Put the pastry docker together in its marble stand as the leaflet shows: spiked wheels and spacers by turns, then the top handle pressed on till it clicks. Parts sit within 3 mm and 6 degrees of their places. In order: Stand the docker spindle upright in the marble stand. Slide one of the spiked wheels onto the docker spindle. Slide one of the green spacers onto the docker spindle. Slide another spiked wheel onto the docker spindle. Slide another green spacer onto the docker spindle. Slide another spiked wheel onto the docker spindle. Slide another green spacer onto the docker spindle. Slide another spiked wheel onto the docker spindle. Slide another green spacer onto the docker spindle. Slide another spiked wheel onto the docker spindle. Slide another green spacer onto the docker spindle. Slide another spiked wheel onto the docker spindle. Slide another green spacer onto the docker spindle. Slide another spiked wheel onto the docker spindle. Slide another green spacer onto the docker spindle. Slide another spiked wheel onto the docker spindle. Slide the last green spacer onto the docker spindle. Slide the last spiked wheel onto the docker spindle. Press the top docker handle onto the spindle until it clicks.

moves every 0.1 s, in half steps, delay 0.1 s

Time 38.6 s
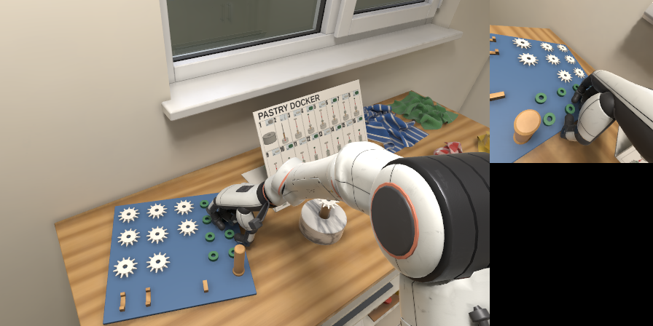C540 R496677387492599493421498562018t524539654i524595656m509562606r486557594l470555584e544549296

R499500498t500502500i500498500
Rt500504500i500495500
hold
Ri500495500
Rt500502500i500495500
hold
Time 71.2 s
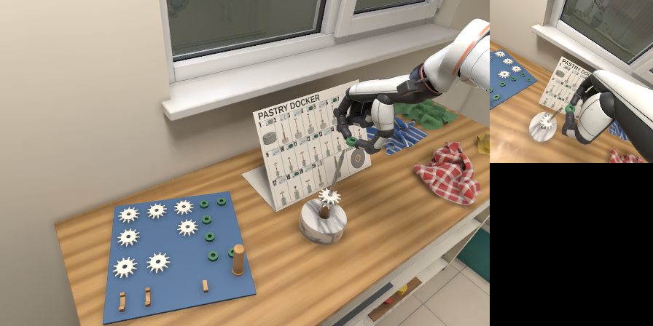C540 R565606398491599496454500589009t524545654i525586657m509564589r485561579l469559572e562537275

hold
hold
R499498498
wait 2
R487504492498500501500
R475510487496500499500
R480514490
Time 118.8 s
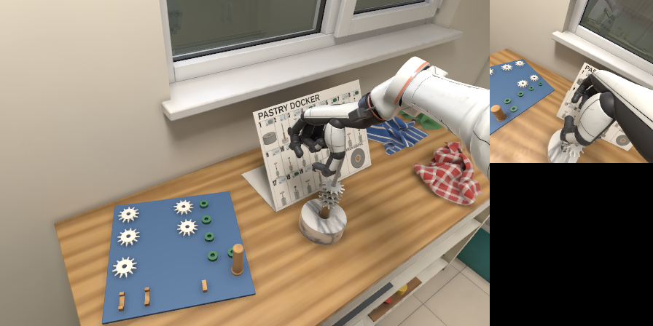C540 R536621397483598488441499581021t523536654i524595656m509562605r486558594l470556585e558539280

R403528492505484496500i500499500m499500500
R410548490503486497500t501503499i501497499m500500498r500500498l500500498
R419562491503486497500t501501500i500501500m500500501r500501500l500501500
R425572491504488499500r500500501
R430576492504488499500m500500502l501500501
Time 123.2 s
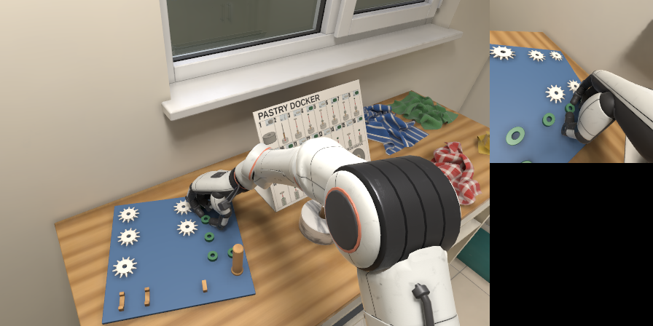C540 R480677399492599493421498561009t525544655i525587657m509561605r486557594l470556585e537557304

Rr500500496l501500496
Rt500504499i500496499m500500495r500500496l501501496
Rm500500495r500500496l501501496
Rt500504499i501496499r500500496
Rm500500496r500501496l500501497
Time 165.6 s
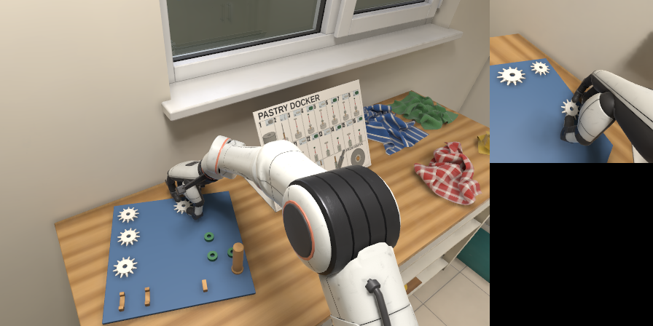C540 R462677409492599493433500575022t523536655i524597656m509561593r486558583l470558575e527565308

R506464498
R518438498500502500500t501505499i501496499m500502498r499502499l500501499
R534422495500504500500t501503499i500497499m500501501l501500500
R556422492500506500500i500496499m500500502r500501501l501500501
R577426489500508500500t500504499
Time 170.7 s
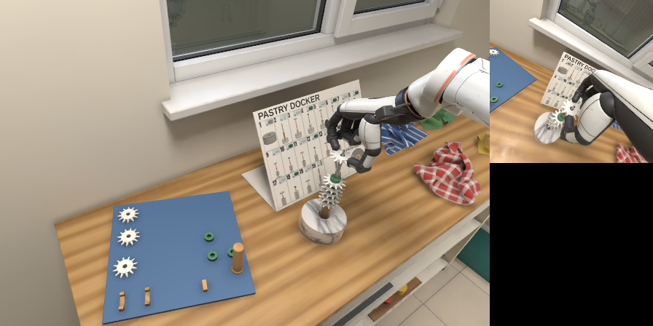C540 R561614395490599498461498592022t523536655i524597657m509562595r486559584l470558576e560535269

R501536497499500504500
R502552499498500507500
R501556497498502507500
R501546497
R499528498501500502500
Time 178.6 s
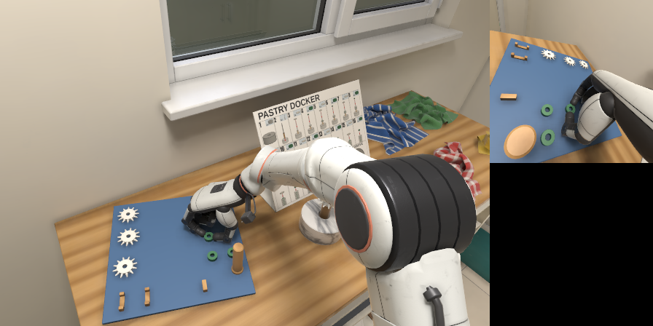C540 R482677384495599491405498530008t525544654i525585656m509562597r486557587l470556578e538556303

Rm500500496r500501496l500501497
R501490497m500500496r499501496l500501497
R504474499
R511452501500502500500m500501497r499502498l500501498
R520430502500506500500
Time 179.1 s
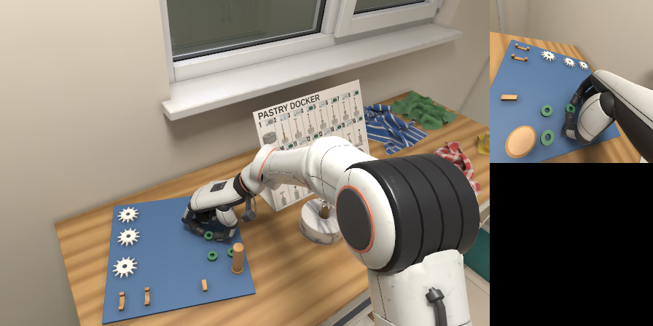C540 R482675384495599491405498530008t525544654i525585656m509562591r486558581l469558574e539554302

R535418505500512500500
R553418508498520501500m500501499r500502499l500501499
R566420508498526501500
R568422509499528498500
R568422509499528498500
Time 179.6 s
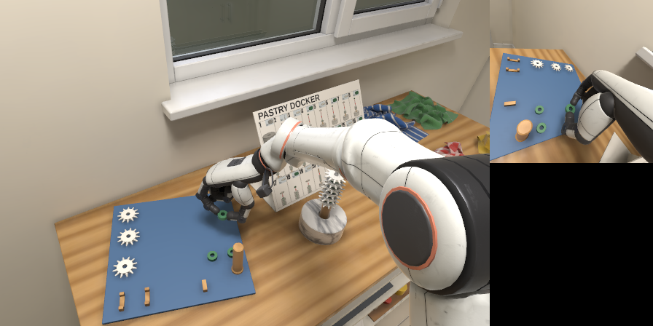C540 R494655386493599492410498544009t525544654i525585656m509564589r486561580l469560572e545545291

R568422509497526499500
R571420510497528499500
R569420511499528498500
R568420509499528498500
R568420509497528499500
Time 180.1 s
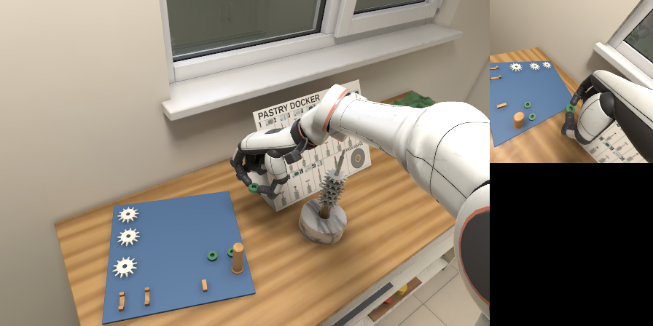C540 R512633389491599493426498567009t525544654i525585656m509564589r486561580l469560572e551538277

R568420509497526499500
R568420509499526498500
R573426509499526498500
R578432512499524498500
R585450514499518498500
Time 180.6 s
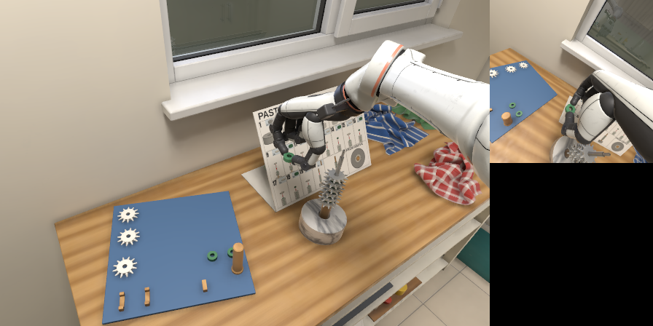C540 R532612392490599495446499584009t525544654i525585656m509564589r486561580l469560572e554534269

R595472513499512498500
R597492514
R596502515
R580506511
R555504507
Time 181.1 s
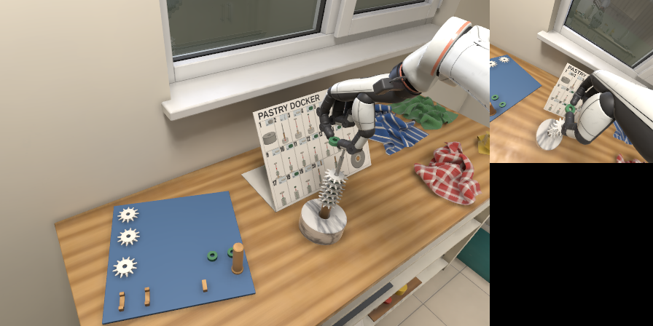C540 R557605397489599495454499589009t525544654i525585656m509564589r486561580l469560572e560536272

R530500503
hold
hold
hold
R499498498
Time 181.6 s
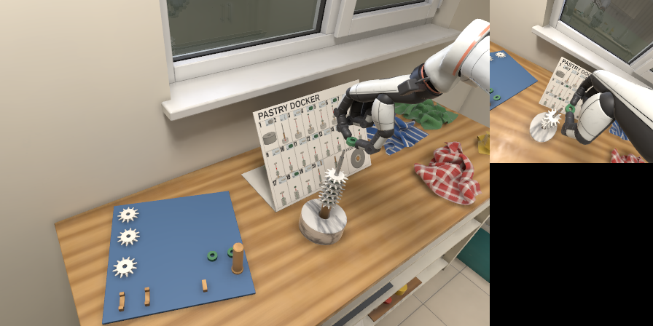C540 R565606398490599495454499589009t525544654i525585656m509564589r486561580l469560572e562537275

hold
R499498498
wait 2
R487502492497500499500
R474506485495500497500
R477514489495500497500
R489520493
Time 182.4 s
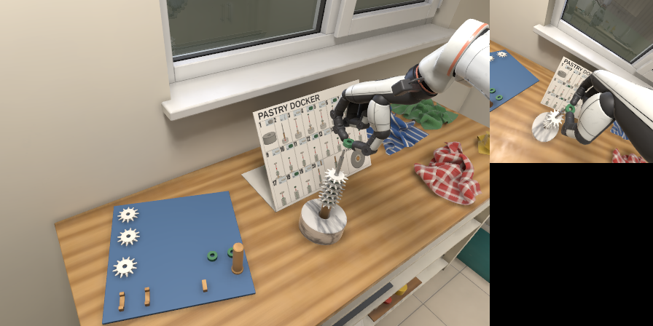C540 R562606397491599493454502589009t525544654i525585656m509564589r486561580l469560572e561537274

R499524498
R501524497
R501524497
R501520497
hold
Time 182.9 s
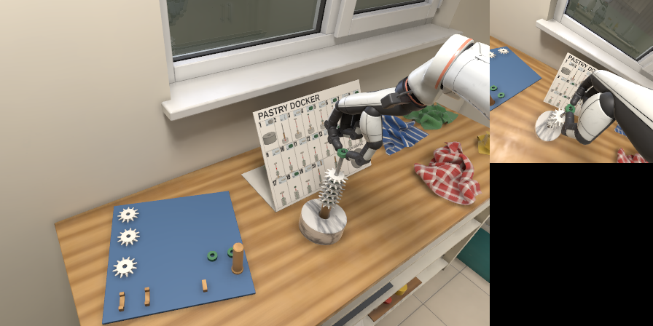C540 R561613396491599492454503589009t525544654i525585656m509564589r486561580l469560572e561537275

R499502498
hold
hold
R499514498499500503500
R501530497
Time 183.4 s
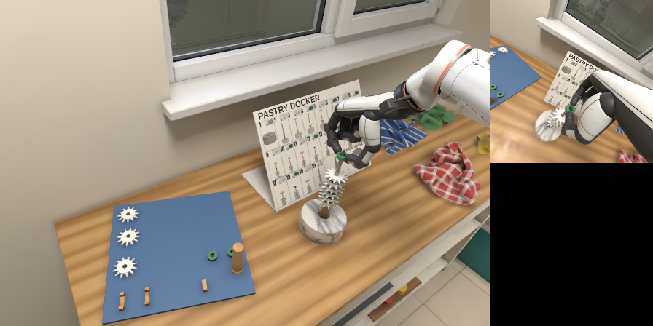C540 R561615396491599492454503589009t525544654i525585656m509564589r486561580l469560572e561537275

R501544497499500504500
R501548497497500505500
R501542497
R499526498501500502500t500503499i501497499
R499510498t500501500i500499500
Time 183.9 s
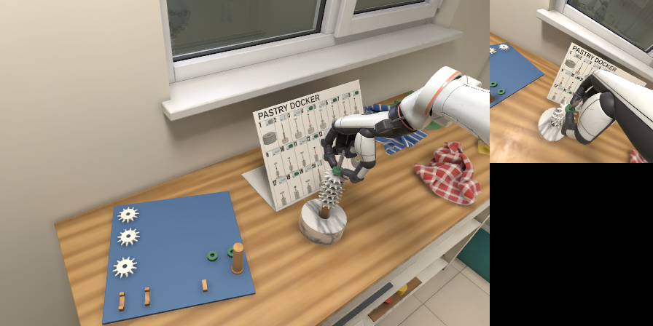C540 R561627396488599490454503589009t525544654i525585656m509564589r486561580l469560572e563539278

Rt500499500i500501500
Rt500498500i500501500
Rt500498500i500502500
Rt500497500i500503500
Rt500495500i499507500m500499503r500499502l500499502
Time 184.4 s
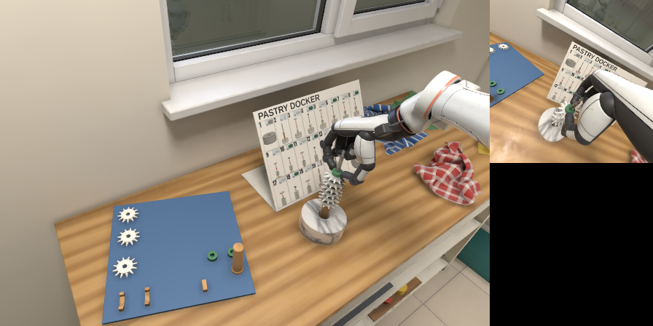C540 R561628396487599491454503589012t525542654i525587657m509564589r486561580l469560572e563539279

Ri499507500m500499508r500498506
Rm500497510r500498505l501497507
Rm500498510r500498509l502496506
Rm500500508l501498507
Rm500501506r500499507l501499506
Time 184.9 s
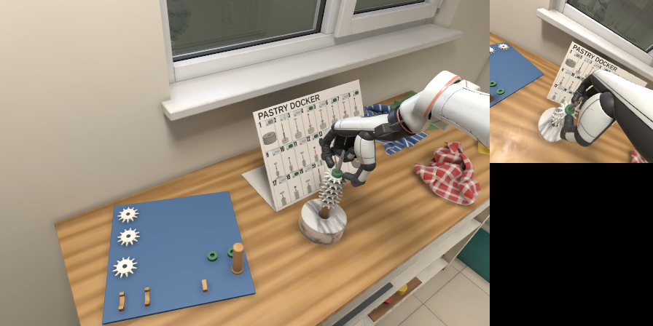C540 R561628396487599491454503589019t524537654i524595657m509561600r486558588l469556579e563539279

Rr500500503l500501504
Rr500500502l501500503
Rr500500501
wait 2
R512488504t499495500i499506499
R527476510t498492505i498509504
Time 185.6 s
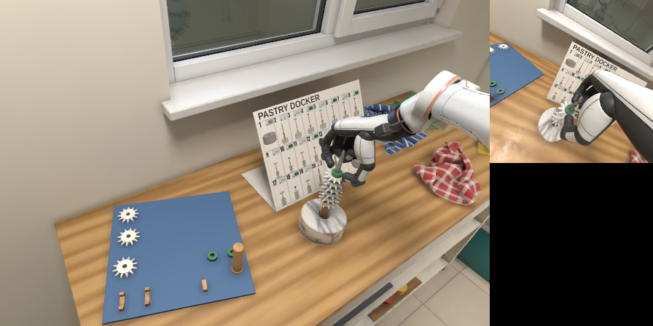C540 R561628396487599491454503589020t525537654i524595657m509562605r486557594l470555585e563539279

R539472516500502500500
R538476519
R511474513500506500500t499499501
R477468501500512500500
R442458490501516497500
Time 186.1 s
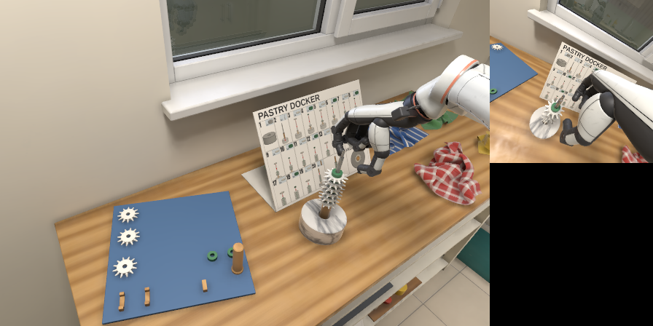C540 R568621401487599490456503590032t522529659i522604661m509562605r486557594l470555585e565541282

R418454483501518497500
R407454480502518499500
R405456481502518499500
R401464480501516497500
R398480479502510499500
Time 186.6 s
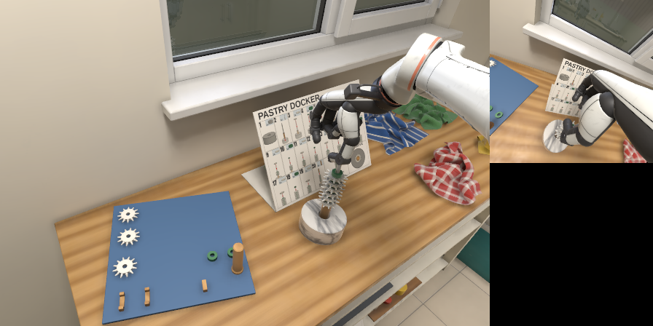C540 R544609397487599494474502596032t522529659i522604661m509562605r486557594l470555585e555534267

R396496480
R397512482502498499500
R403528482502490499500
R408540482500486500500
R410550484501484502500
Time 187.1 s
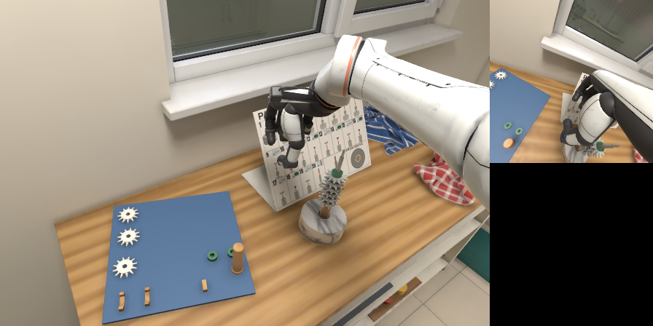C540 R519611392488599495474501597032t522529659i522604661m509562605r486557594l470555585e551533263

R410556484501480502500
R412556483503480501500
R414556482503482501500
R415554484501482502500
R415556484501480502500
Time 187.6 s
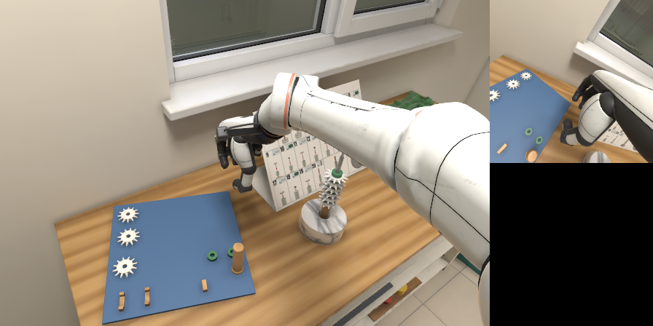C540 R494626387490599494458501591032t522529659i522604661m509562605r486557594l470555585e546534267

R413556485501480502500
R415556484503482501500
R412556483503480501500
R415554484501480502500
R415554486501482504500
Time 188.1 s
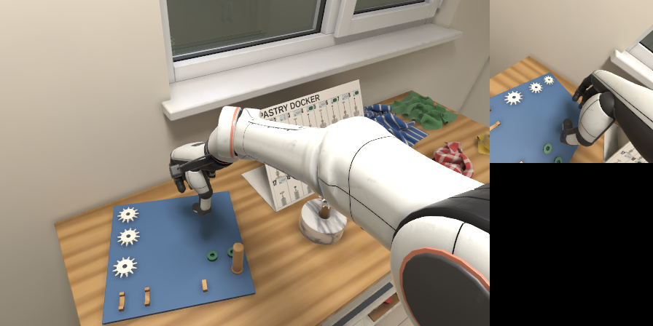C540 R469642383492599493441501581032t522529659i522604661m509562605r486557594l470555585e537539276

R413558485503482503500
R415554484503482501500
R415554484501482502500
R420556487501486504500
R431554489503490503500
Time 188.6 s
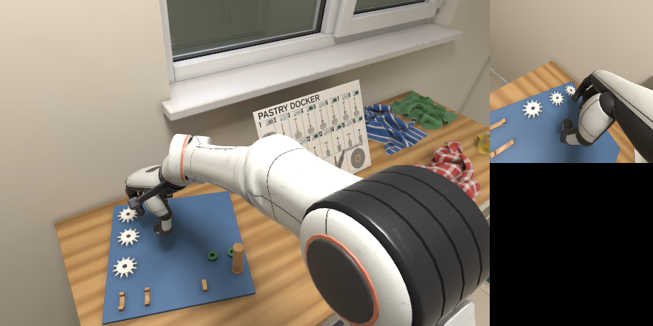C540 R445657378494599492428502569032t522529659i522604661m509562605r486557594l470555585e525547286

R449542492503494501500
R467528496501498502500
R487512500
R498504501
hold
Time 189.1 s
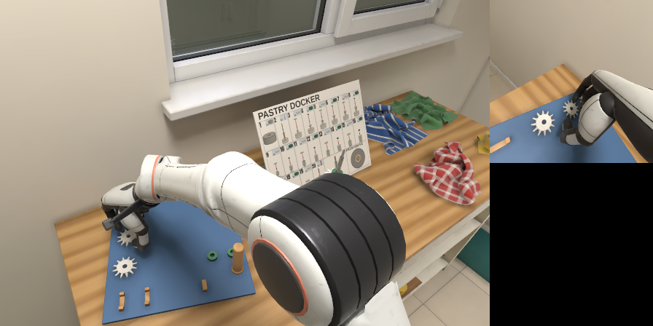C540 R432668376494600492424501565032t522529659i522604661m509562605r486557594l470555585e518553291

hold
hold
hold
R504496501
hold
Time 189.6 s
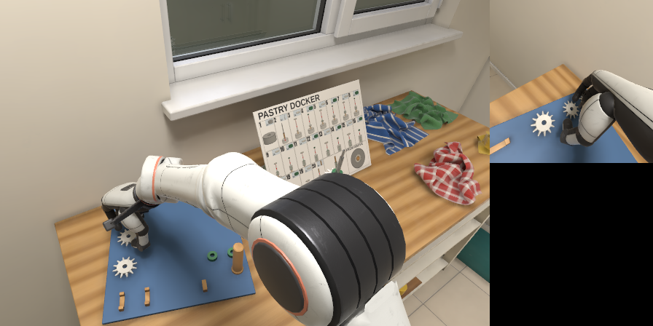C540 R432668376494599492424500565032t522529659i522604661m509562605r486557594l470555585e518553291

R504496501
hold
hold
hold
R497508511
R493520523
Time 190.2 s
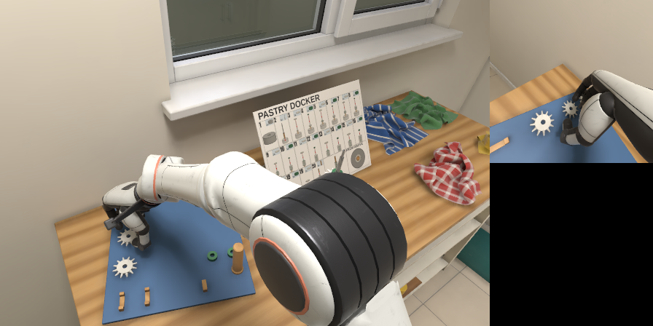C540 R432668377494599492424500565032t522529659i522604661m509562605r486557594l470555585e517554292

R494526527
R495524523501502502500
R498522513
R501520502t501503495i501497495
R502512499t500503498i500497499l500500499
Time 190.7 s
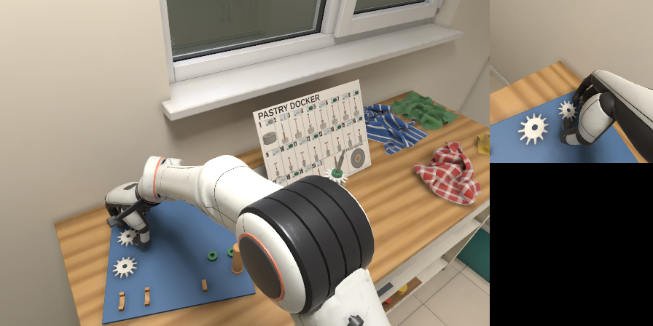C540 R430675382493599491425501566032t522529659i522604661m509562605r486557594l470555585e515560296

R501508497t501502496i501498497l501500500
Rt500501500i500499500l500500499
R501502497t500503500i500497499m500500497r500500497l500500498
Ri500497500m500499495r500500496l500500496
Rt500503500i500497499r500500496
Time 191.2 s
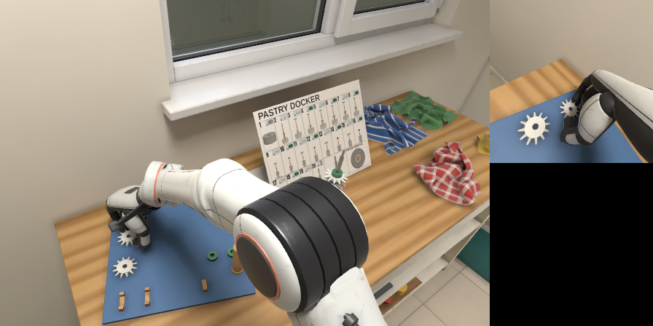C540 R430677382493599492425500566028t523532656i523601657m509562604r486557593l470555584e514560297

Rt501504498i501496498m500500495r500500496l501501496
Rt501504497m500500495r500500496l501501496
Rt501505498i501496498r500501496
Rt501506498i501494498m500500496r500501496l500501497
Rm500500496r500501496l500501497
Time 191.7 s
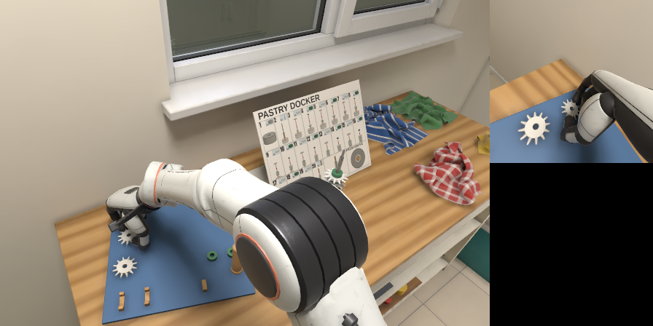C540 R430677382493599492425500566022t523535654i524597656m509561596r486557586l470557578e514561297

Rm500500496r499501496l500501497
R504496499m500501497r499501497l500501497
R504484499
R506466500t501506498m500502498r500502498l500501498
R515444501
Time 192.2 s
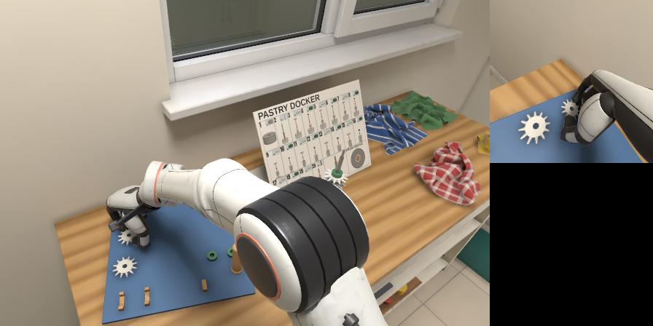C540 R430676382493599492425500566022t523536655i524597656m509562591r486559581l469558573e515560297

R528432503
R554432505500502500500
R577442508
R587448509500504500500
R592448509
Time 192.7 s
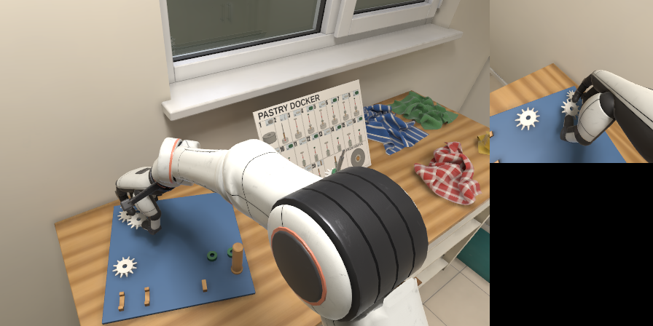C540 R441660384492599493426499567023t524536654i524597656m509563590r486560580l469559572e523551291

R592448509498504501500
R592448509497504499500
R592448509499504498500
R594446511499504498500
R592446509497504499500
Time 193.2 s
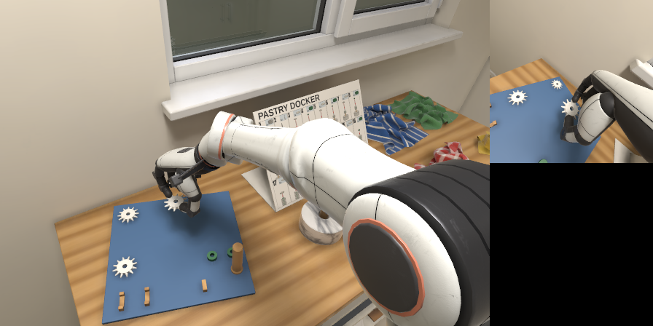C540 R466646387491599494429498570023t524536654i524597656m509563590r486560580l469559572e535543284

R592448509497504499500
R592448509499504498500
R590448510499504498500
R592446509500504500500
R592448509500504500500
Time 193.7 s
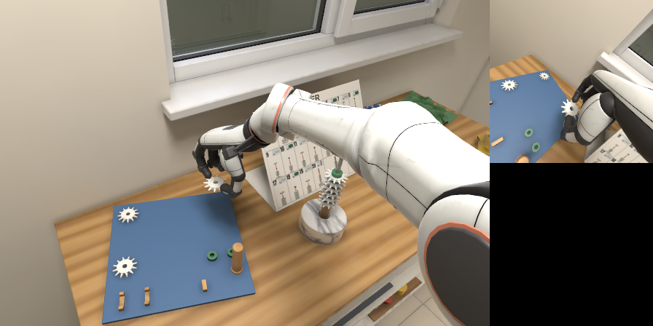C540 R490632390491599494432498573023t524536654i524597656m509563590r486560580l469559572e545538277

R592448509497504499500
R590448510497504499500
R590448510499506498500
R592446511
R590446510499504498500
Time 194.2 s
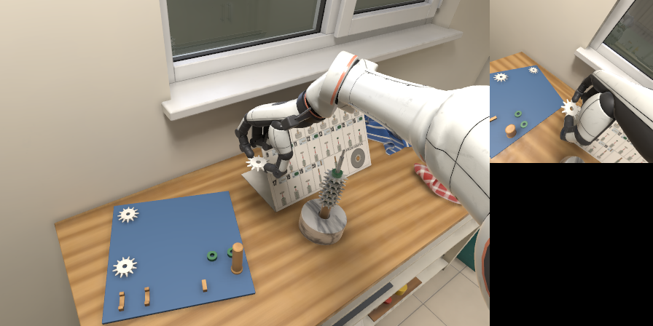C540 R517617394490599495436498576023t524536654i524597656m509563590r486560580l469559572e552536273

R592450509498504501500
R594456509500504500500
R599464511499504498500
R599478511
R603490512
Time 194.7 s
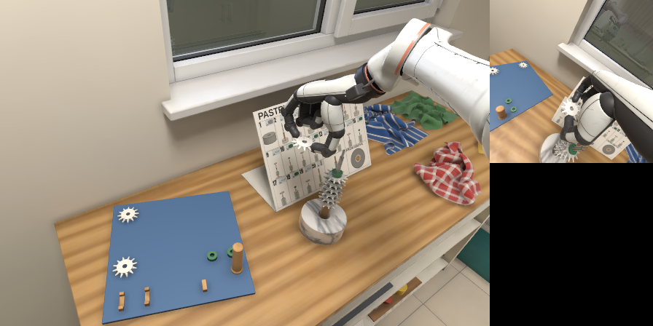C540 R540606397490599495438497579023t524536654i524597656m509563590r486560580l469559572e557537275

R598500509
R589504508
R565504506
R544504504
R519502500
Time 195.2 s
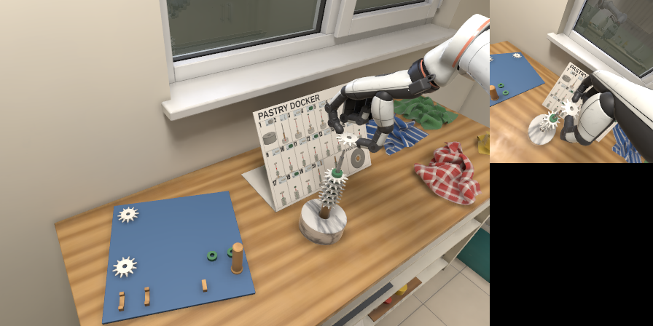C540 R565605400490599495438498579023t524536654i524597656m509563590r486560580l469559572e565541282

R506498498
hold
hold
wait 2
R497498497
R496500495
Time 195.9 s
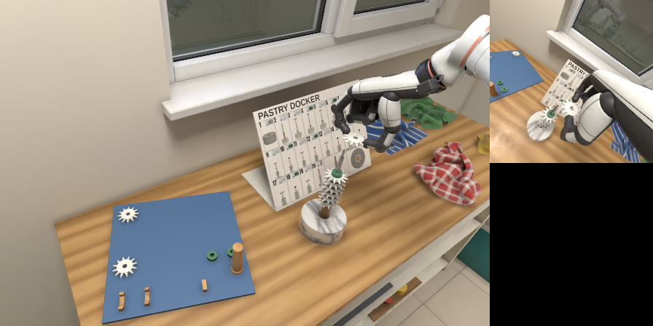C540 R568606400491599495438498579023t524536654i524597656m509563590r486560580l469559572e566541283

hold
hold
hold
R488498489
R474500479
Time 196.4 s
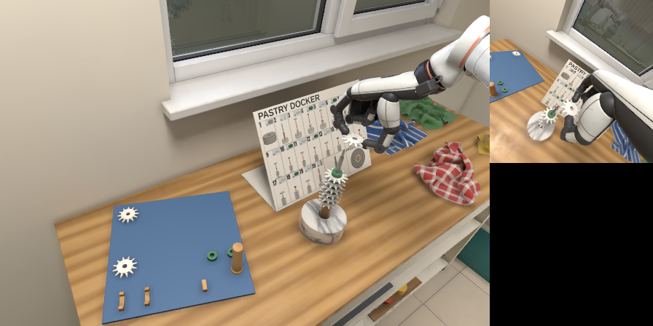C540 R567606400491599495438498579023t524536654i524597656m509563590r486560580l469559572e566541282

R471500476502500499500
R474504479
R483512487
R496520493
R501522496
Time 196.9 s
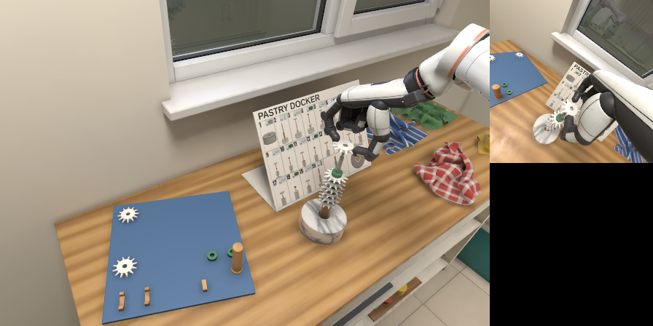C540 R561608396491599495438498579023t524536654i524597656m509563590r486560580l469559572e563538277

R501522497
R499522498
R499518498
R499508498
hold
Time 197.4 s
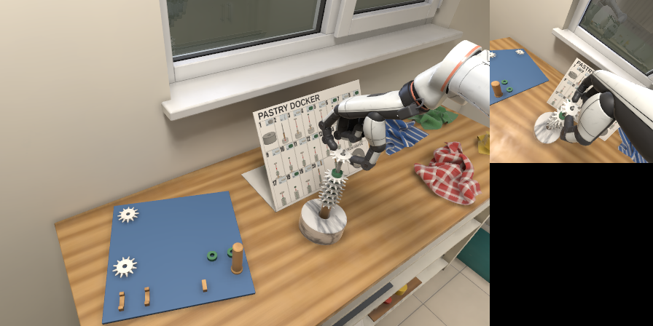C540 R561614396491599495438498579023t524536654i524597656m509563590r486560580l469559572e563538277

hold
R501512497499502503500
R501526497497502503500
R501536497496500506500
R499536498496500506500
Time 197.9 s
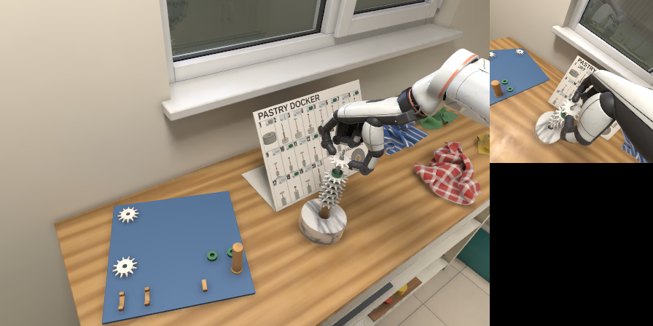C540 R561619395488599493439498579023t524536654i524597656m509563590r486560580l469559572e564539279

R501532497
R499522498i501494499m500501499r499501499
R499510498t500503501i500497501m500500503r500500502l501499502
Rt498498504i499503504m500498510r500499505l501497508
Rt499494504i498507505m500500511r500499509l501498507
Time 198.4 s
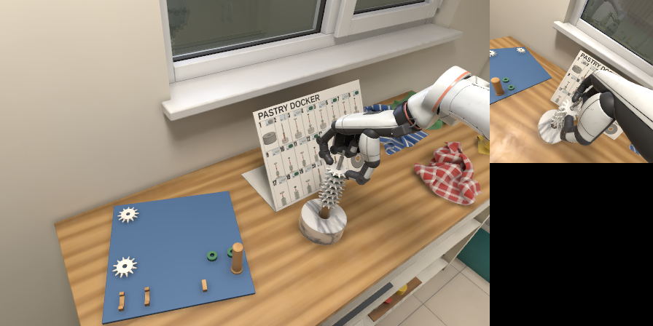C540 R561625395487599492439498579023t523536656i524597658m509563593r486560582l469558575e565540281

Rt501492505i498508505m500500509r500498506l501498509
Rt499494503i499506503m500500507r500499503
Ri499502501r500500503l501499504
Rr500500503l500500502
Ri500499500
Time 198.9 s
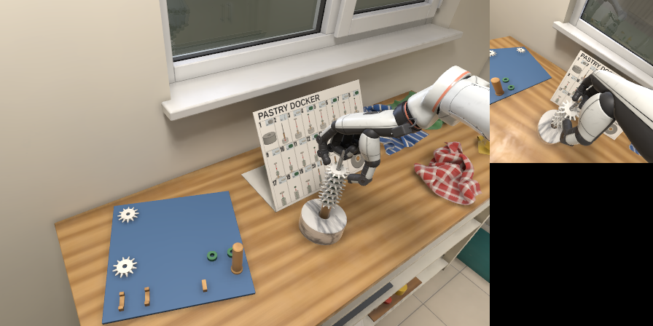C540 R561625395487599492439498579034t522528661i522605663m509562605r486558590l470555584e565540281

Rr500500503
Rr500499502
R502496499r500499502
R513486506
R524476515
R533474523
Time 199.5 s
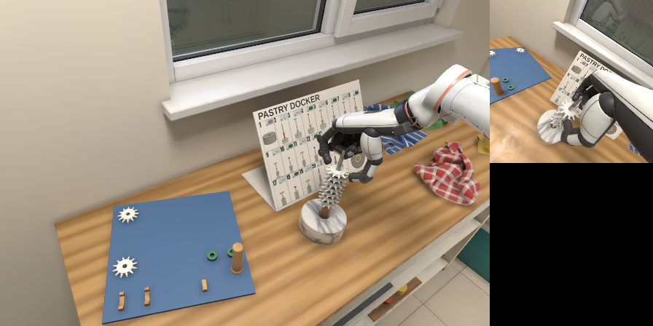C540 R562624396487599492439498579034t522528661i522605663m509562605r486557593l469555584e565541282

R532478525501498502500t501503496i501497495
R508480512500494500500t502505494i502492494
R475478494502490499500i501496495
R441470473501484497500t501503497i501497498
R422470461501482497500i500496499
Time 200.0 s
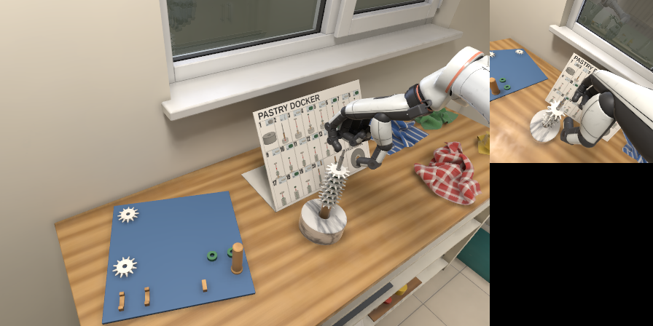C540 R565618400487599492436498576026t523533655i523598657m509562605r486557593l469555584e567543286

R407476455501480497500t500502500
R404486454501478497500t500502500i500497500
R404510454500478500500
R410536456500478500500t500504499i500498499m500500499r500500499l501500499
R422562463500482500500t501502500i500500499m500500501r500500501l501500500
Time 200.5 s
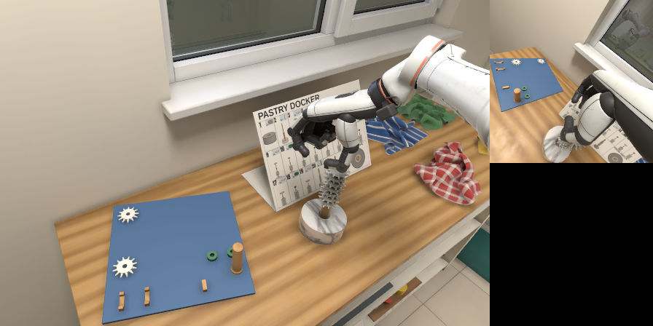C540 R541614389491599491422499563022t523535655i524595657m509562605r486557593l469555584e559538277

R434576467500486500500i500499500m499500500r500500501
R444584470500486500500t500502500i500497500m500500498r500500498l500500498
R447588473500486500500t500504499i501495499m500499495r500500496l501500496
R447588473501488502500t500501500i500501500m500500501r500500501l500500501
R446590472503488501500
